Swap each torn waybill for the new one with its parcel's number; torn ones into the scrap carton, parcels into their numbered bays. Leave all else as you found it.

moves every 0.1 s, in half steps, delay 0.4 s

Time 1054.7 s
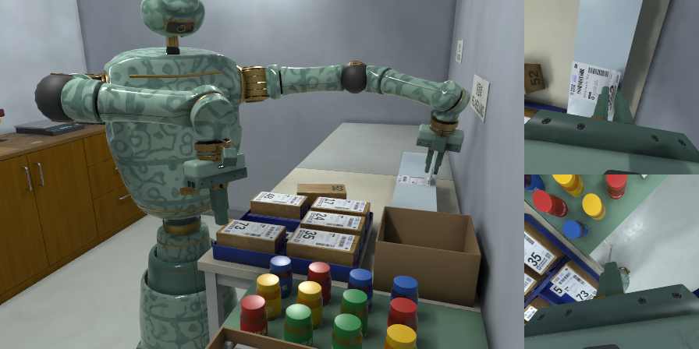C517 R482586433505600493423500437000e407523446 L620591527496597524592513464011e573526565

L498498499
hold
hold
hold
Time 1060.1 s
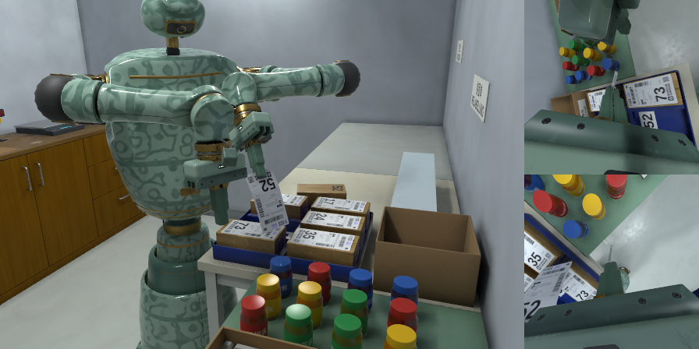C517 R482586433505600493423500437000e407524446 L500570460518582446446554564000e555523522

B498500533
B497499544
B497499553
B497499561
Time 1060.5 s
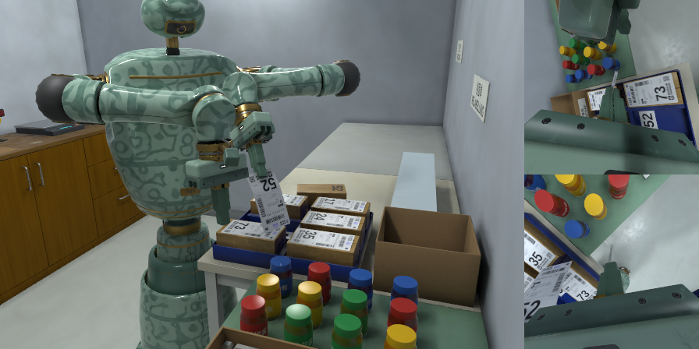C517 R484586433506600493423500436000e409524446 L501570460519582446445554564000e555523523

B496499567
B495499573
B495499576
B496499577
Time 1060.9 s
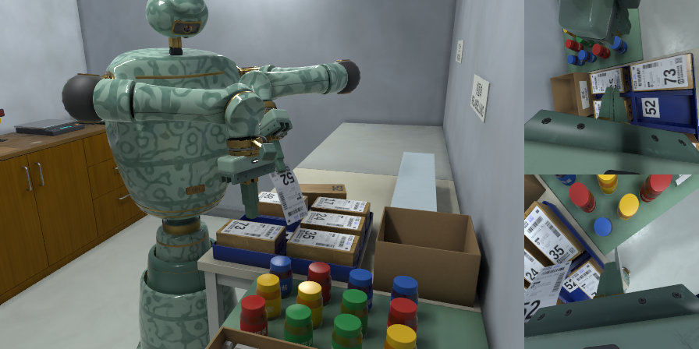C517 R499586442506600494432500426000e423524445 L513570471526582449438554556000e559523541

B496499576
B496499574
B496499570
B496499565
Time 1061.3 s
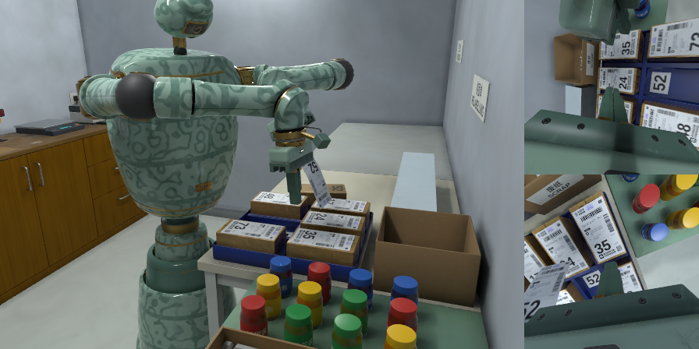C517 R523586461507600496450500413000e448524447 L530570493536582456427554541000e560523570

B496500557
B497500548
B498499538
B498499528
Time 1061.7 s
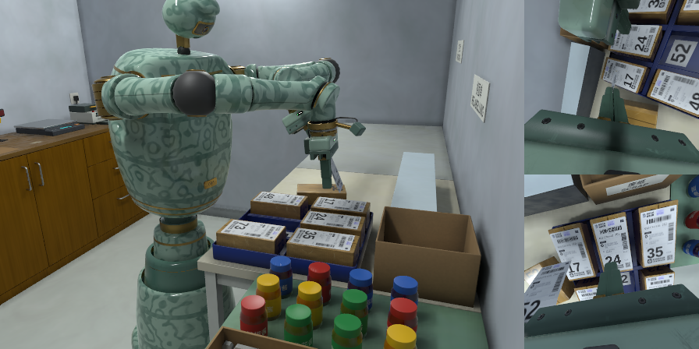C517 R543586486508600497471500404000e473524455 L543570518545582465419554523000e554523600

B499500517
hold
hold
hold
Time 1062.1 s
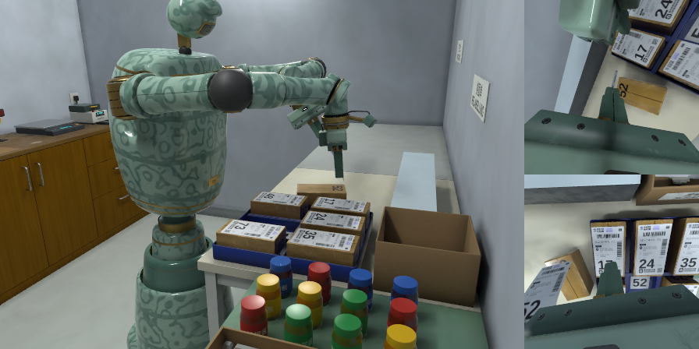C517 R553586505508600498486500401000e488524464 L548570537550582472417554511000e546523619

hold
hold
hold
hold
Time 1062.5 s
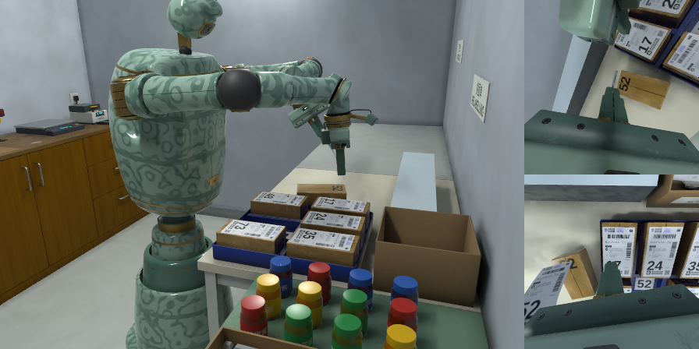C517 R554586508509600499489500401000e491524466 L548570540551582474416554508000e544523623

L499510502
L499520502
L499524502
L497522501
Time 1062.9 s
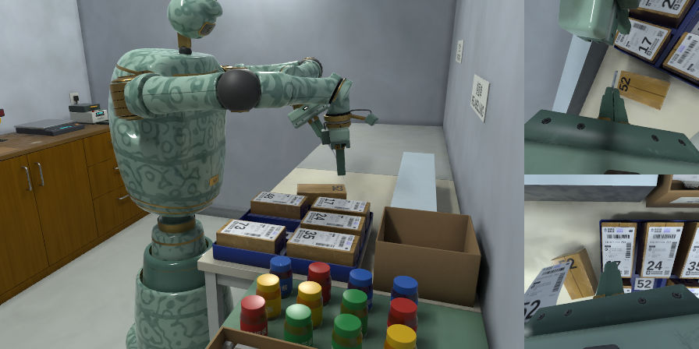C517 R554586508509600499488500401000e491524466 L548570540551582474417554509000e544523623

L497514501
hold
hold
hold
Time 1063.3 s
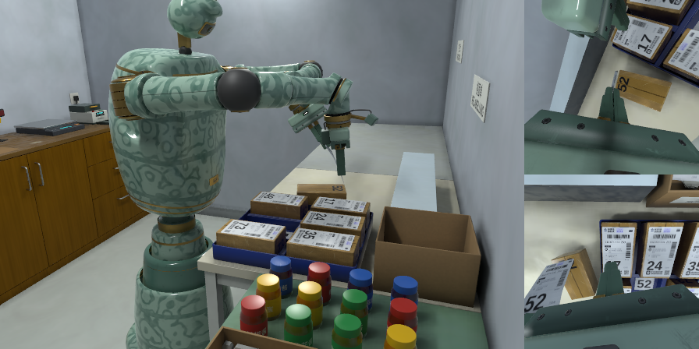C517 R554586508509600499488500401000e491524466 L548575540551582474417554509000e544525623

L499514502
L497530503500502500500
L481534505
L465530505
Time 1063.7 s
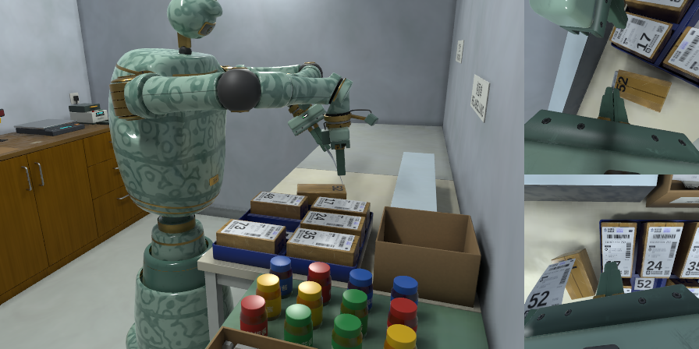C517 R554586508509600499488500401000e491524466 L548576540551582474417554509000e544527623

L460528503
R500502506499502502500 L462532504
R504518543503518510500 L466536504
R508536581507532520500 L471540503
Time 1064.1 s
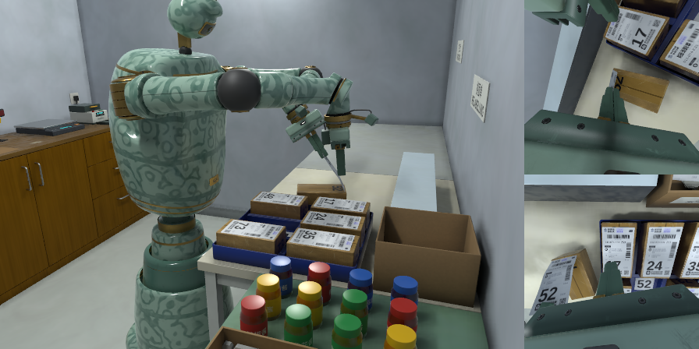C517 R554586508509600499488500401000e491524466 L546582541551582473417554509000e545530623

R510544599506538522500 L477542504
R508548598505534519500 L483542504
R504554592504522512500 L487542501
R501558582502512505500 L491538501
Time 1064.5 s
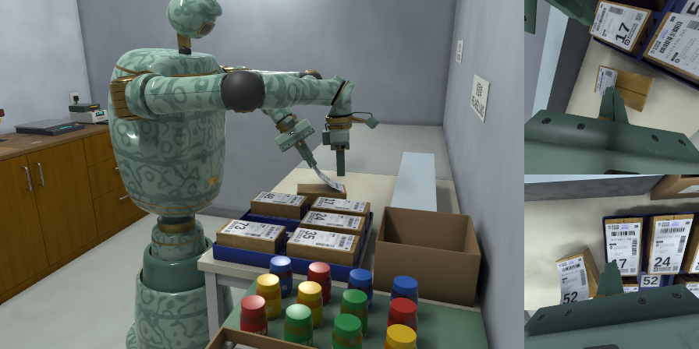C517 R555589514503600500479501402000e493524470 L538589542551582473417554509000e545534620

R500556554 L495522502
R499546523 L497508501500500500520
R500526504
hold
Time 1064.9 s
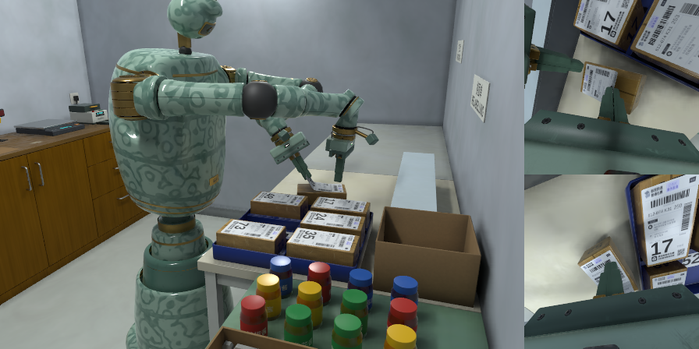C517 R556600535491599504459500409000e500532492 L535599542551582473417554509000e544541618

hold
hold
hold
L500496500
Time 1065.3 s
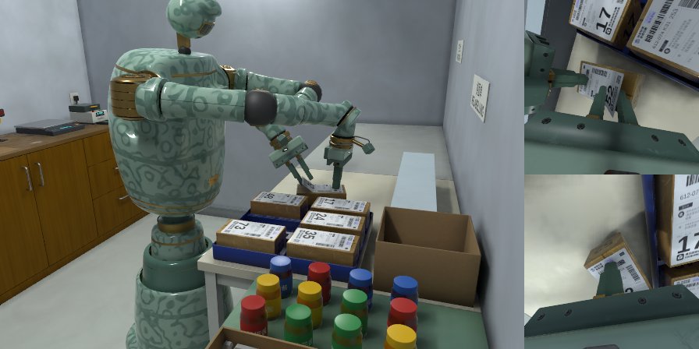C517 R556607540491600504458500409000e501538500 L534601542551582473417555509020e544543618

L488478502501500509500
L478462502501500518500
L482466501501500513500
L491482501500500504489
L502510501501500498500
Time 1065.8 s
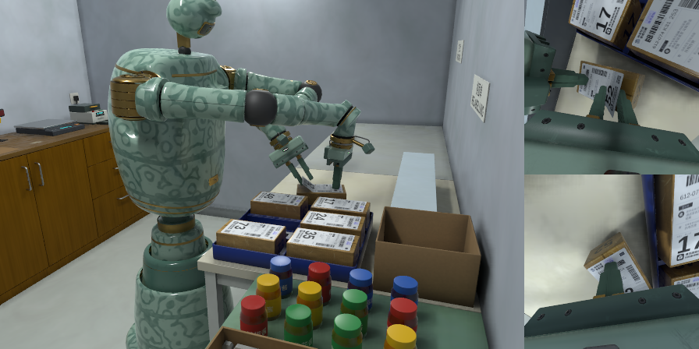C517 R556607540491600504458500409000e501538500 L534601542551582473417555509020e544543618

L513530499500500494488
L524538499
L531534498
L524532499
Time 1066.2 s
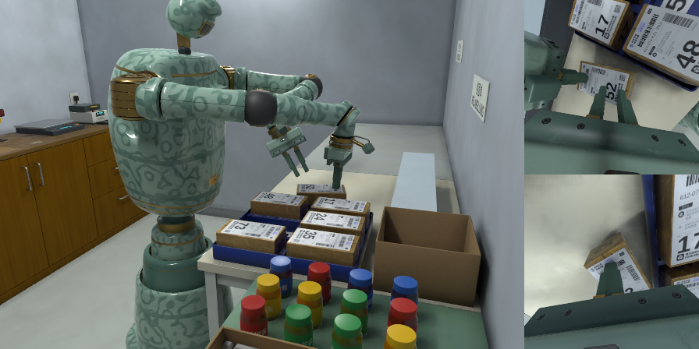C517 R556607540491600504458500409000e501538500 L530594543544586474412547509012e544538618

L511528500
L487516501
L470504505
L473484513
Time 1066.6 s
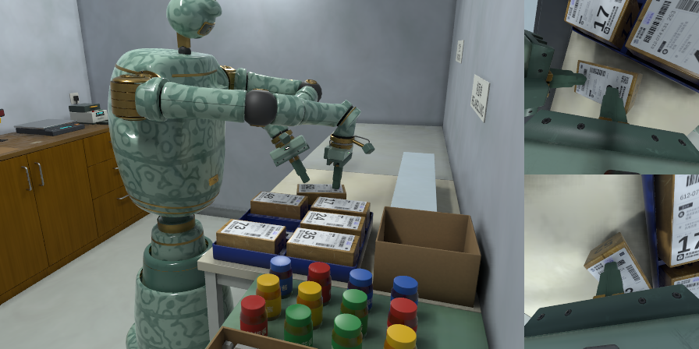C517 R556607540491600504458500409000e501538500 L534601542546585474414550509000e544543619

L497460524
R499500502 L528462553
R495490502500496500500e501486492 L547484580501500503500
R468490504498476495500e498474458 L557492588
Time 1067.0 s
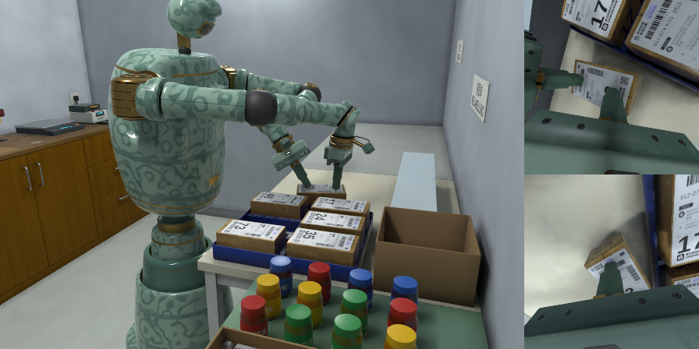C517 R556607540491600504458500409000e501538500 L533604543547584474414551509000e543545619

R438492505496456488500 L554490585499500502527
R445504502497462490500 L560478570
R475514498500478496500 L576464552502500501540
R496504500500484500500 L587454540502500501533
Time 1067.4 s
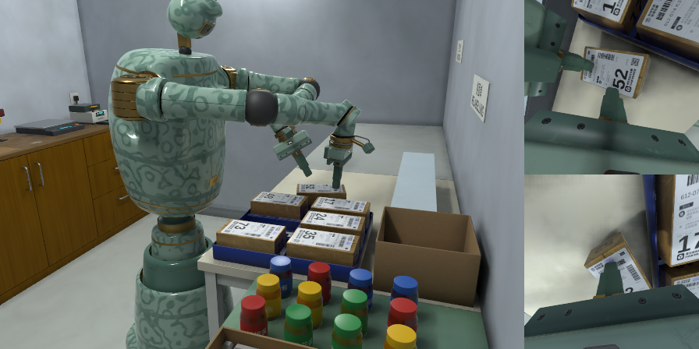C517 R556606541491600504459500409000e501537499 L538598553546585474414549510000e542541633

R500484500500484500540 L587448531
R498468499499488491540 L557462519
R496462498498496478540 L519484506
R496462500497500471540 L500496500
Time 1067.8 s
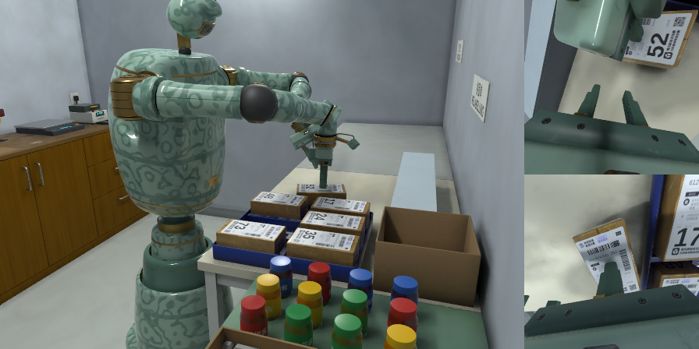C517 R546606541497600500483500402000e500534489 L552593569545586474413548510056e535536654

R496464500499500471540
R496476500499500480525
R498488499499500491500
R501496498499500497500
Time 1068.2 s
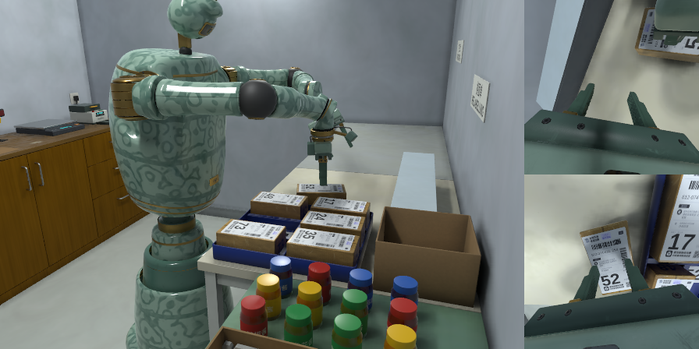C517 R546601541505600500491500400046e499530486 L565586573544586474413548510060e533532659

R500498500
hold
hold
R503530499500500496500
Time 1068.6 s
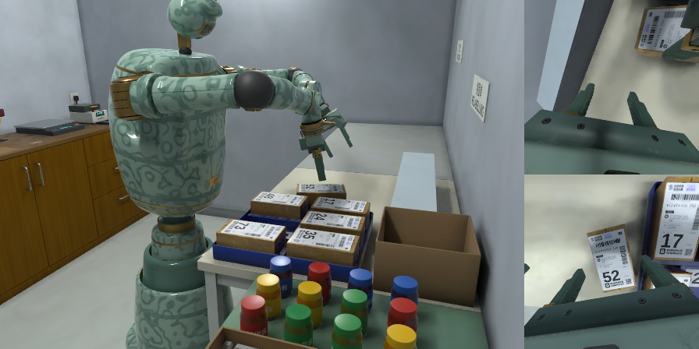C517 R546596541520598498491500400100e498525482 L565586573545586474413548510060e533532659

R506560500499498493500e501534503
R503572499500498496500e503542508
R498566499
R497544501
R497518501
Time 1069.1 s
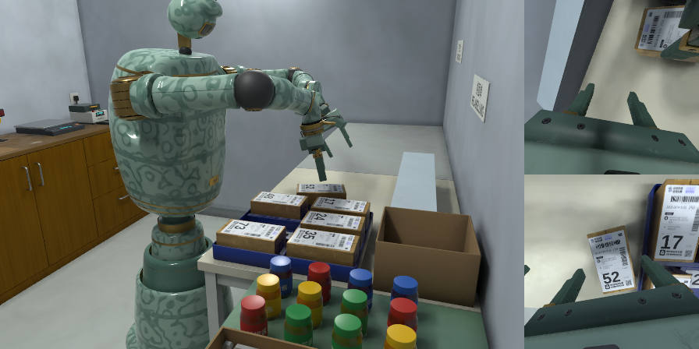C517 R546598541522598498491500400100e498527482 L564586573545586474413548510060e533532659

hold
hold
R500498500500500500478
hold
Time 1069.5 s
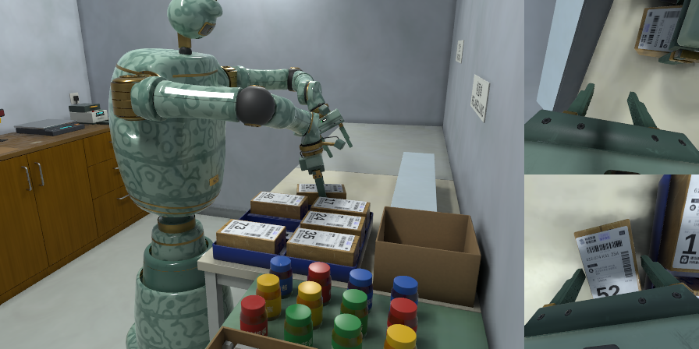C517 R547612541524597498492500400100e498535483 L565586573545586474413548510060e533532659

hold
hold
R500500500501500498495
hold
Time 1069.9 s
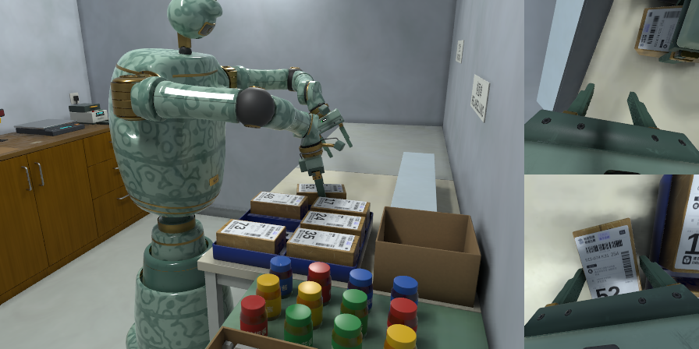C517 R546612541524597498492500400083e498535483 L565586573545586474413548510060e533532659

R498492499 L503504497500500500485
R498460499 L521524480504504495500
R498424499 L538544464508506490475
R491408494 L546552456509508489500
R482412486499504502500 L548554457509510489486
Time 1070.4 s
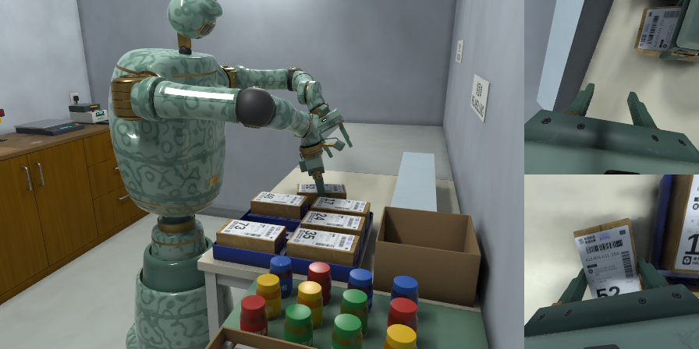C517 R547612541524597498492500400082e498535483 L565586573545586474413548510060e533532659

R460438465499510502500 L546554456509510489500e521524442
R438466445500514500500 L546554456509508489491
R426484433500516500500 L549550455508508490500
R423494430499516502500 L549548459506508490495
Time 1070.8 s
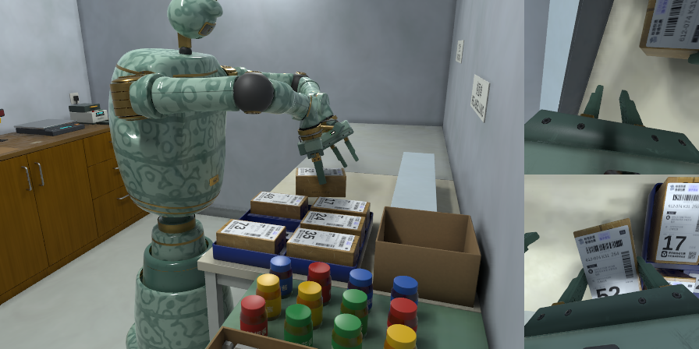C517 R545597540525597498491500400082e497527480 L573596565549584476417553517018e537537651

R421498429499516502500 L550540466504506491500
R422498432499518502500 L551532471503502493500
R426500433499518502500 L550524477500500494500
R435500441499514502500 L546518482498502495500
